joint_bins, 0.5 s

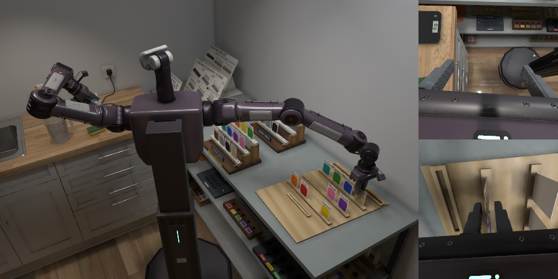R joints 59 111 -143 40 -16 60 37, -115 -819 88, 0 0 -100, -37 93 0, 20. L joints 42 131 -35 117 -54 66 50, 332 379 360, 22 -60 -77, -94 -35 0, 110. Torso joints 777. Base. Camera -1214 -172 1162, 82 0 -57, -3 -100 -5

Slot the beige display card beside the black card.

128 128 128 127 128 129 128 0 128 128 128 128 128 128 128 255 128 128 128 128
